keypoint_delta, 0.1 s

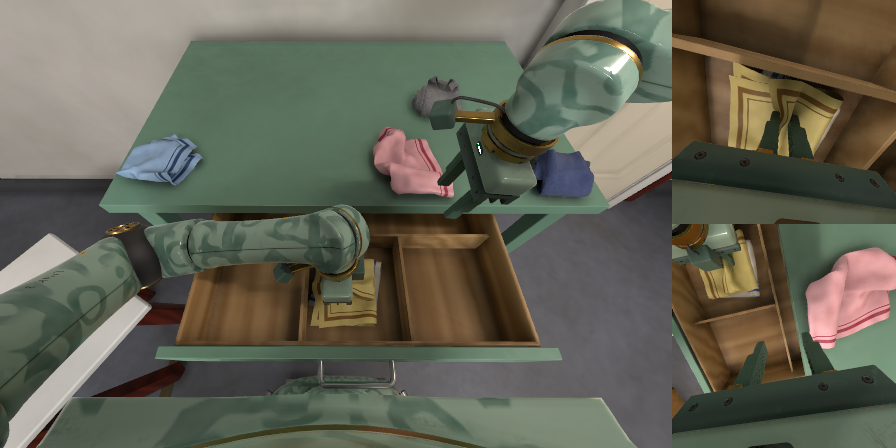R 180 328 241, -14 99 9, -1 -10 100, 49. L 6 507 150, 5 100 -1, 0 1 100, 13. Base. Head 0 60. Camera 1186, 0 87 50, 100 0 0

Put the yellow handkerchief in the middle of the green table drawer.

R500500500 L500501500500499495500499504
